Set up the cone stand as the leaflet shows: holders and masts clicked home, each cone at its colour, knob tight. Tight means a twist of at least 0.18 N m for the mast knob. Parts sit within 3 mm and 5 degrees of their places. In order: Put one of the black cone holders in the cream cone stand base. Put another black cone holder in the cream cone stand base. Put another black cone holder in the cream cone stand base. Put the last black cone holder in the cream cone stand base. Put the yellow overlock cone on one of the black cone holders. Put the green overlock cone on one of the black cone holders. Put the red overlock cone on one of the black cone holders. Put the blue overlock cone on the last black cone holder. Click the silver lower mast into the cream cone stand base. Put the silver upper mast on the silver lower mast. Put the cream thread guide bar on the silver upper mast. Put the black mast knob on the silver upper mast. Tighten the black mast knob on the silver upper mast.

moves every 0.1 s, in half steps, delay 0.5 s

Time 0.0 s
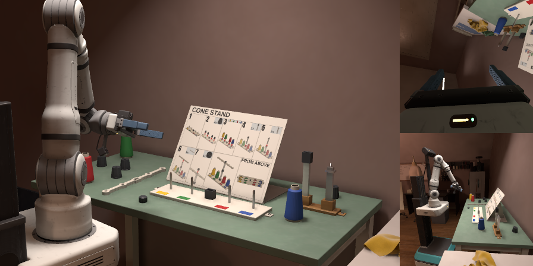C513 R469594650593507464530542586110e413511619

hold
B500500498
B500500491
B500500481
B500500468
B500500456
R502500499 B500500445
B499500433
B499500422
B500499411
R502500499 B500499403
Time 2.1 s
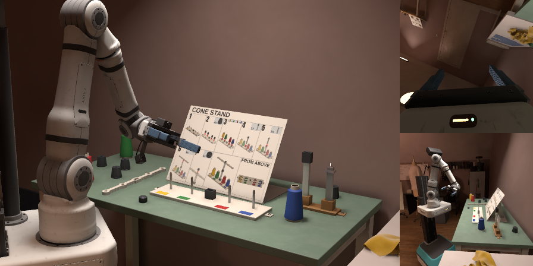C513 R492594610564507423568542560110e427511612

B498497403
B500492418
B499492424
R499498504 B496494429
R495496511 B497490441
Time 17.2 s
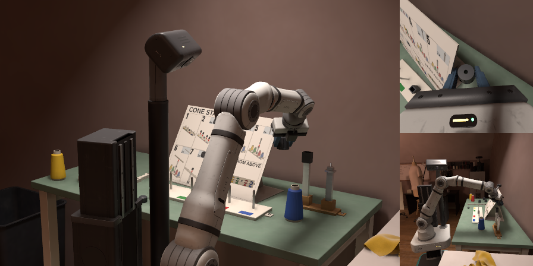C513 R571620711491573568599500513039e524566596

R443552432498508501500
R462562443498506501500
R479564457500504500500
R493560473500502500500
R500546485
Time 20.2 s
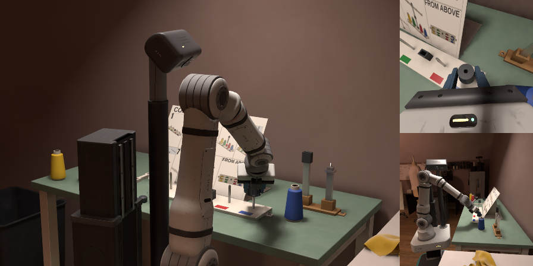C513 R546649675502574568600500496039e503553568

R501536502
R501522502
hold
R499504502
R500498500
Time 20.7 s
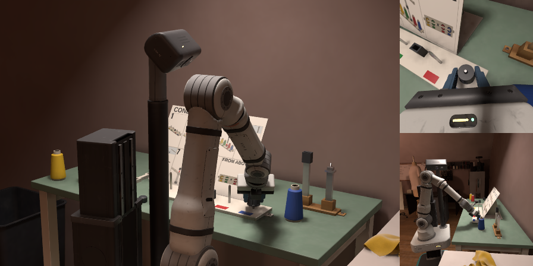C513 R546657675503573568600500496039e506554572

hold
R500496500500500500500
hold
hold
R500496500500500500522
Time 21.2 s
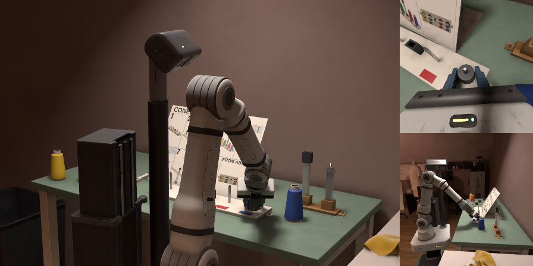C513 R546660675503573568600500496039e507555574

hold
hold
hold
R500502500
hold
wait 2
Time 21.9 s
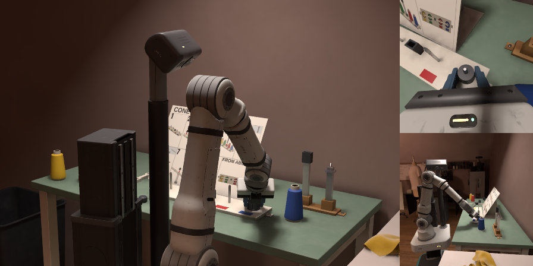C513 R546659675503573568600500496042e507554574

R499476483
R500452465
R507434446500508500500
R519436439498516499500
R533446437498526501500
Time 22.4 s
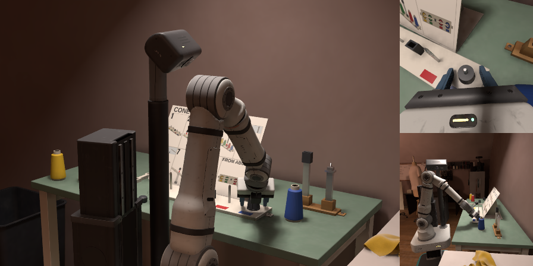C513 R546659675503573568600500496061e507554574

R545462438496534501500
R554472441496538501500
R557476439496540501500
R557478437495540503500
R557478437495540503500
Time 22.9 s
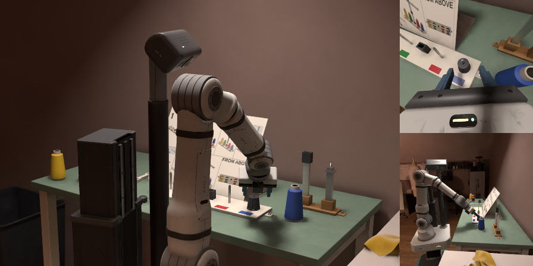C513 R548646664508574567599500489061e500552560

R557476437496540501500
R555476437496540501500
R555476437495540503500
R554474436495540503500
R548472443498530501500
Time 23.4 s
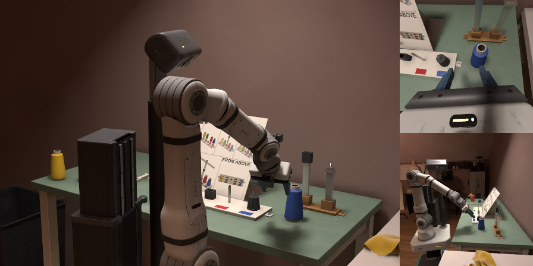C513 R562638647528576558590501456061e491552549

R537476452498518499500
R521486471498508499500
R507494490
hold
hold
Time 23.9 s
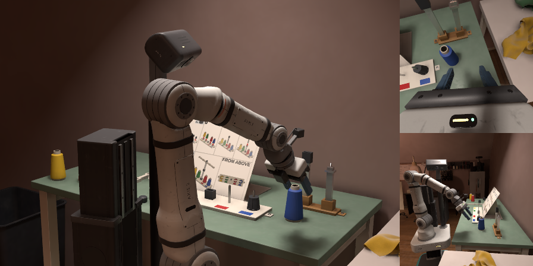C513 R575631630544579543569501428061e485553544

B500500499
B500500490
B500500474
R502500499 B500500453
B500500434
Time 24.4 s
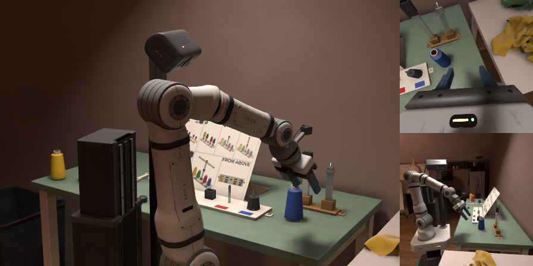C513 R579629625547579540565500424061e483553543

R501500498500502500500 B500500420
R501500498 B499501411
B499501411
B500500418
B499502432
B499502454
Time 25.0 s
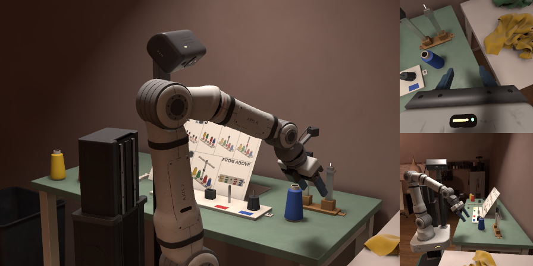C513 R584629618549579537560500420061e482553543

B498502473
R500500500 B493502485
R499500504 B486502490
B479502496
B472501499
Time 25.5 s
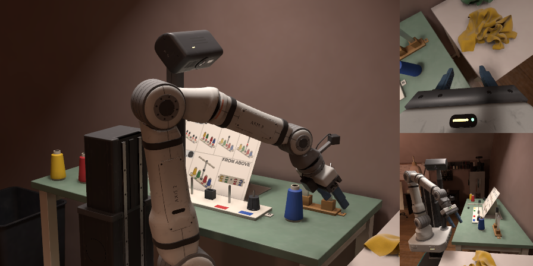C513 R593629596556579526542500409061e479553543

B466501503
B461501504
B456500505
B451500505
B448500505
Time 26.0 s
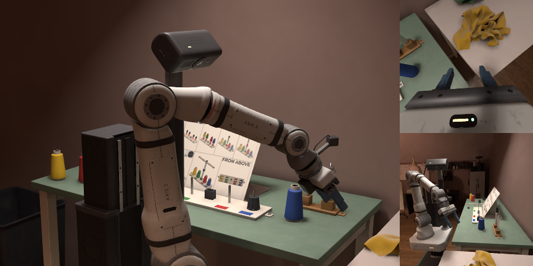C513 R590629593557579523537500407061e473553547

B445500505
B442500504
B440499504
B440499504
B441499504
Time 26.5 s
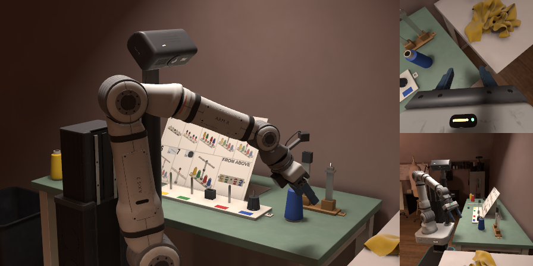C513 R573629606557579522537500407061e456553560

B442499504
B444499504
B447499503
R500500500 B451498503
B455498503
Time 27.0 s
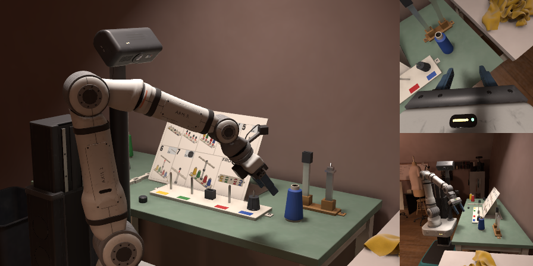C513 R549629624557579522537500407061e432553578

B460498503
B465498502
B471498501
B478498500
B485498499
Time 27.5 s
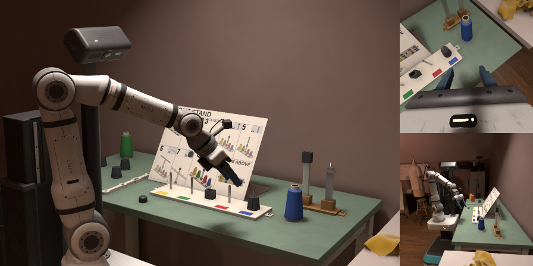C513 R526629641557579522537500407061e409553595

B492498499
B497498501
B499498507
B500498518
B501498530
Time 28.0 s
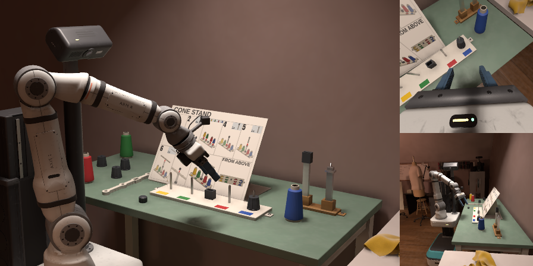C513 R512628653557579523537500407061e395553605

R499500502500498500500 B501498544
B501497557
R499500502 B501498569
B501498581
R499500502 B501497592
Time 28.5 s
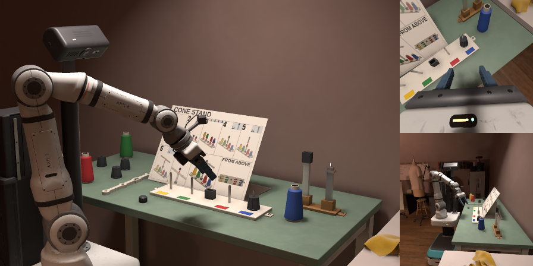C513 R510628655557579523538500408061e393553607

B502498603
B502497610
B501496617
B501496620
R501502502 B502497625
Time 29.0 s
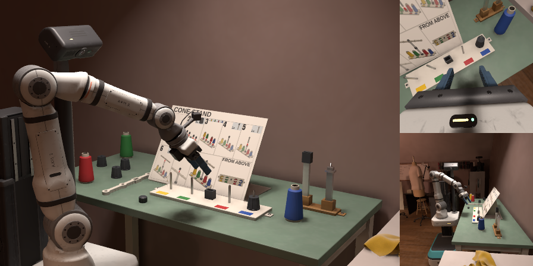C513 R504629670553579531551500414061e395553607

B500494625
B501496627
B503496627
B501492618
B501494615
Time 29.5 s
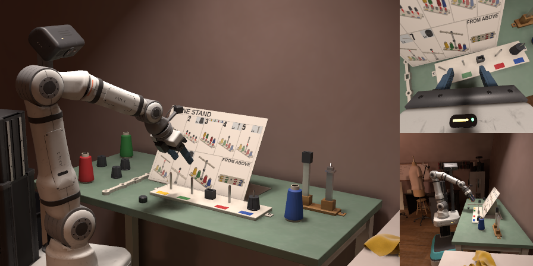C513 R487628698543579544572500430061e400553607

B501493611
B498490597
B501494581
R506506508 B500492572
B500491561
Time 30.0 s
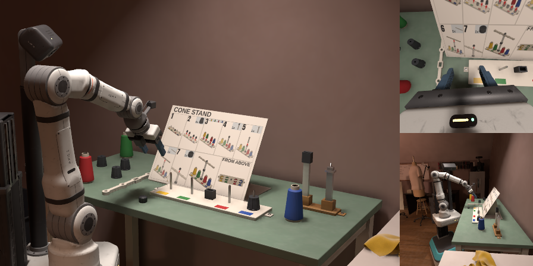C513 R460628721528578555589500454061e403553610

B502492553
R503506505 B502490542
B503490531
R504500501
hold
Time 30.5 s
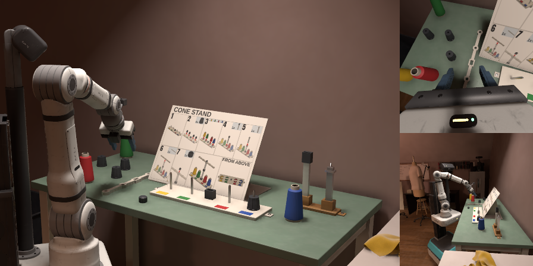C513 R433629735513579560598500479061e406553612

R501498498
hold
hold
R502500501
hold
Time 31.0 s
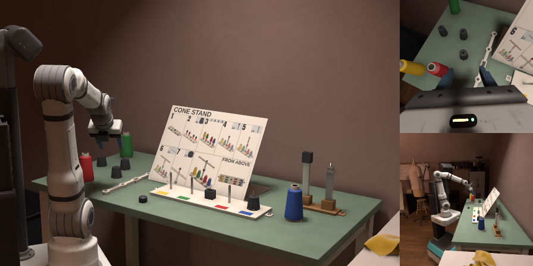C513 R423629738508579561599500488061e406553613

hold
hold
R523512507496514501535 B500500500
R546524513494528500500
R558530516492536500500
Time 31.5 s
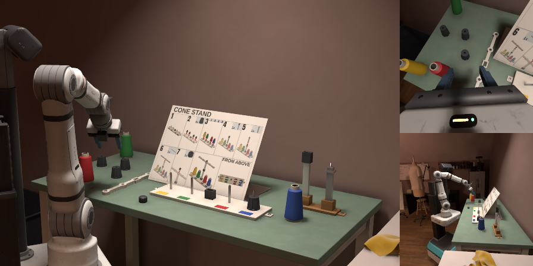C513 R422629739507579561599500489061e406553613

R562528518494538498500
R563526518497538497500
R563524518499538496500
R566520517503538497500
R565516519505538495500
R565514519508538494500
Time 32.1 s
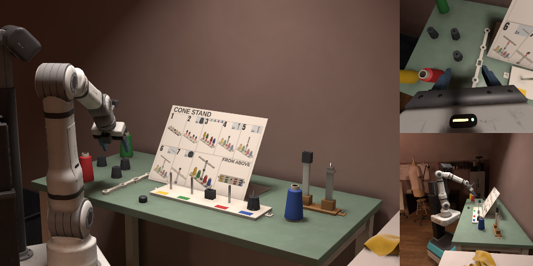C513 R429633740516581556596500473077e407552620

R563514520510536493500
R560510521515534492500
R552508521515530492500
R532504513510518495500
R512500503
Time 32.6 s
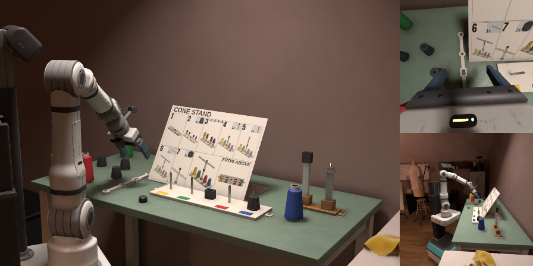C513 R446639745536580547581497442096e409552633

hold
R500500500
R501504502
R510514507
R519528514
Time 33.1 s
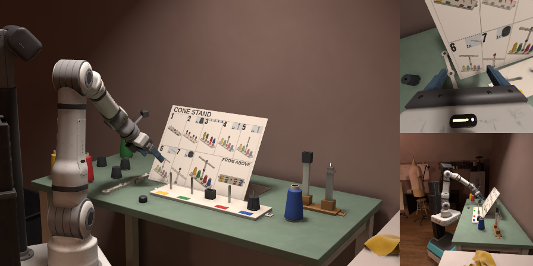C513 R460642750553573543563500422096e411553644

R524534519
R522530519
R518524516
R516520511
R519512505
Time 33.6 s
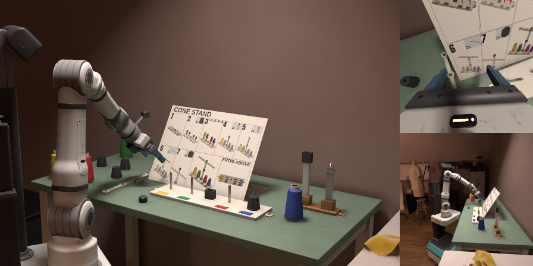C513 R461643750553573543563500422096e412553645

R523504500
R528500498
R532500499
R535500500500502500500
R535500500
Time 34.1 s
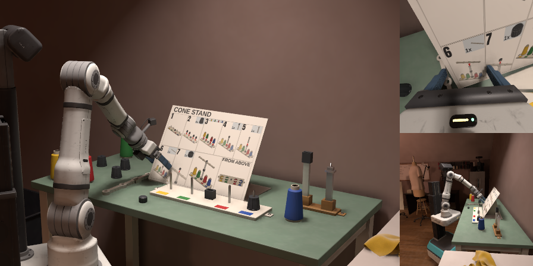C513 R467651754553573543563500422096e415555654

R535500500
R534500497
R534500497500502500500
R535500500
R533500501
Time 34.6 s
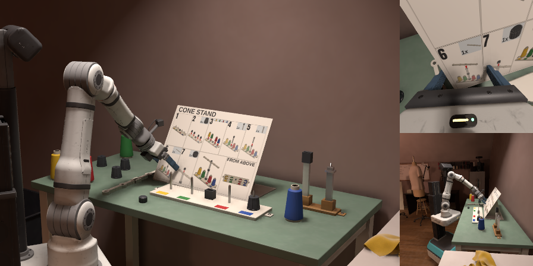C513 R474651754554573543562500422096e417555655

R525500499
hold
R498500499
R494500500
hold
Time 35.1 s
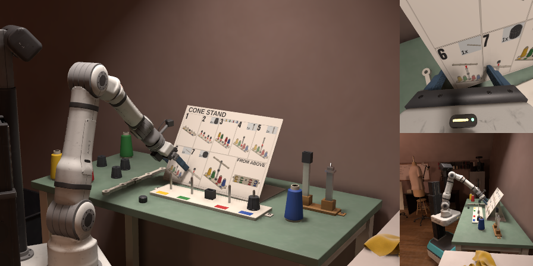C513 R483651753554573542561500421096e420556657

hold
hold
R488478490
R473460484499500502466
R451452490499494502500
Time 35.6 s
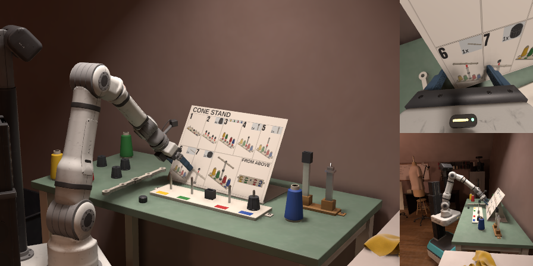C513 R486651753554573542561500421096e421556657

R431460507498484501500
R417478528497474503500
R411494543497468503500
R410506553495466503500
R407508555495466503500
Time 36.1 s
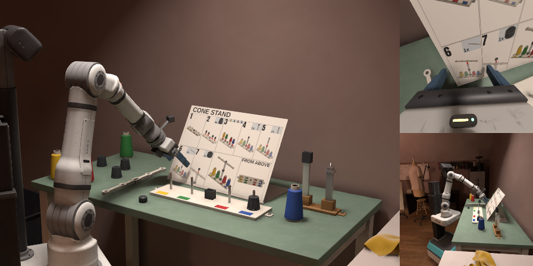C513 R482646751553573542562500421091e418555653

R406510554496464505500
R407510555496464505500
R408510553495464503500
R408510553495464503500
R414514553495466503500
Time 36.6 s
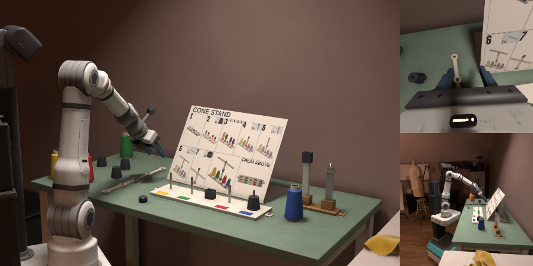C513 R460642761540576551579499439062e414554650

R427520550498472501500
R450528544498482501500
R472530534499490502500
R490520520
R498508508
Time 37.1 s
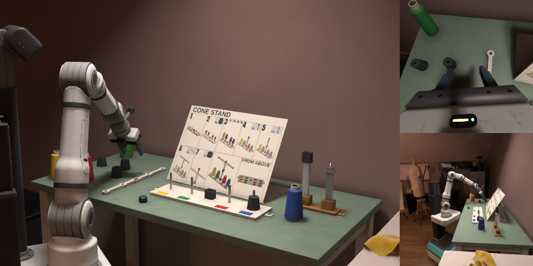C513 R436645776520579558594500467062e412556657

hold
hold
R501518511
R505534520
R505544526
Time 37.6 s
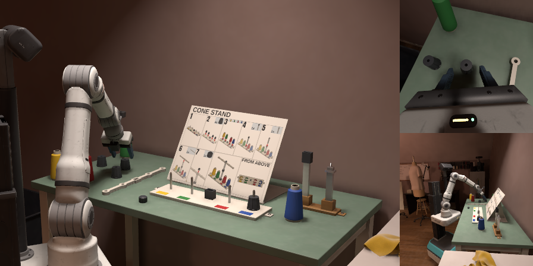C513 R427651785513580559598500479062e411559667

R506540523
R505534520
R504526516
R502514509
hold
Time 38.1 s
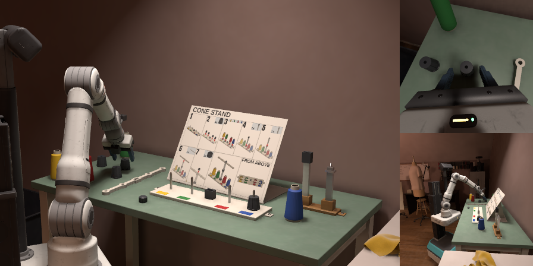C513 R427656788513580559598500478062e412561671

hold
R500498500500500500460
R500500500500500500460
R500500500500500500460
R501500498500500500460
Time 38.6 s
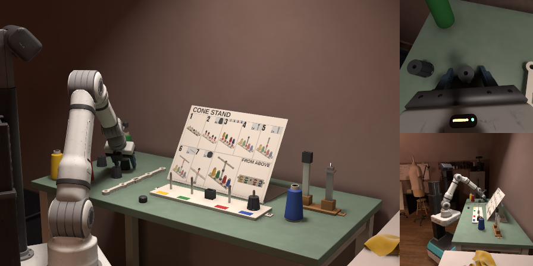C513 R428663792513580559598500478062e413564678

R500498500500500500460
R500498500500500500460
R500500500500500500490
R500500500500500500490
R500500500500500500490
hold
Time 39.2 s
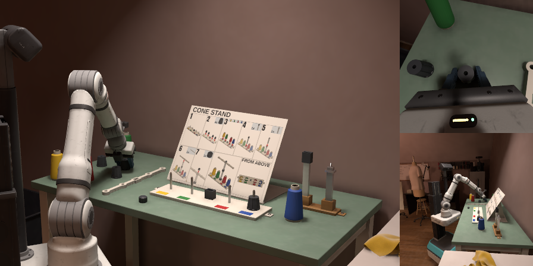C513 R428663791513580559598500478041e413564678

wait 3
R501482496
R507466491
R519458476
R532460461500502500500
R547458445500506500500
R559460432500510500500
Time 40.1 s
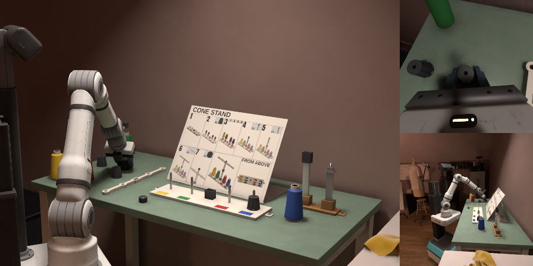C513 R428663792513580559598500478040e413564678

R566466423498512499500
R569470420498512499500
R569474420500510500500
R571476420500510500500
R571478420499512498500
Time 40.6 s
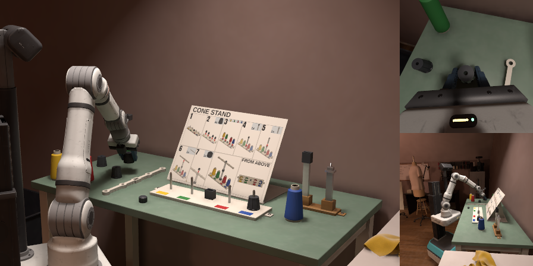C513 R435653784514580559597500477040e414559668

R569480420499512498500
R569482420500512500500
R571484418500512500500
R571486418498512499500
R571486418498512499500
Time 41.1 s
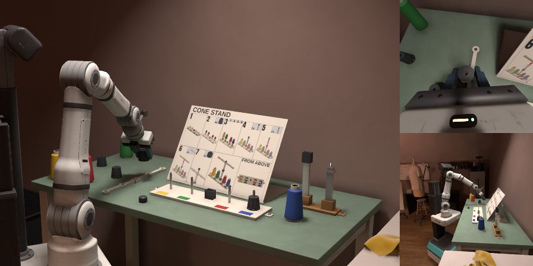C513 R452645763519580557595501468040e415554650

R571486418498512499500
R571488418500512500500
R571490418500512500500
R570492422499510498500
R563498431499508498500
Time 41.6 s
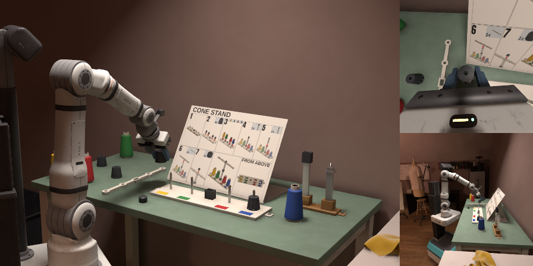C513 R470640741525580555591500458040e412552636

R554508441498506499500
R540520455
R525526472498502499500
R512518487
hold
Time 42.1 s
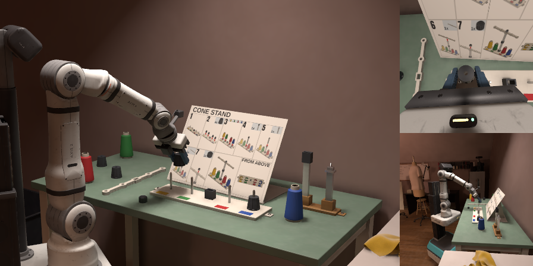C513 R488637719530580552586501449040e407552629

hold
hold
R502504499502500501500
R505508497
R503512497
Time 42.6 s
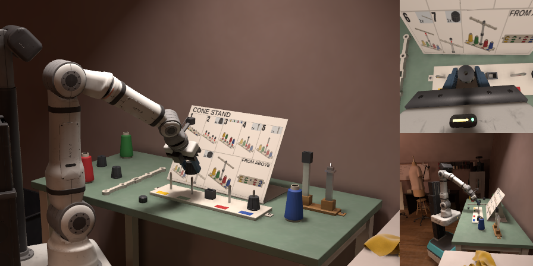C513 R497641708532580551585500447040e409552630

R501514498
R501518498
R500524500
R500532500
R500538500
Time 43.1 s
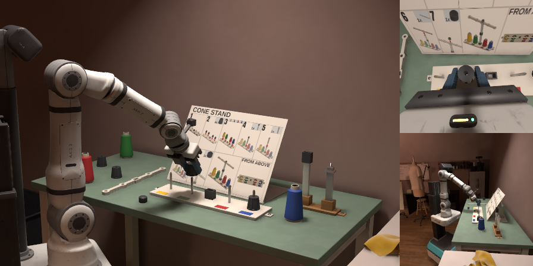C513 R497642708532580551585500447040e409552631

R500540500
R502536501
R500534500
R502534501
R501534502
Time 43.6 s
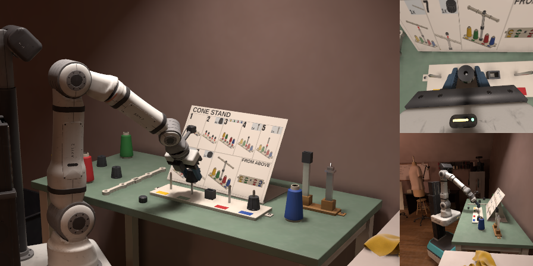C513 R497649708532580551585500447040e412552632

R501536502
R501524502
R501510502
R501502502
R500498500
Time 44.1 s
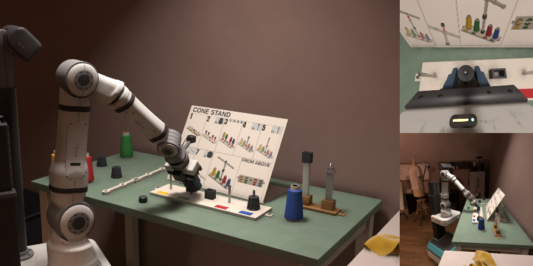C513 R497657707532579552585500447040e416552635

R500496500
hold
hold
R500496500500500500522
hold
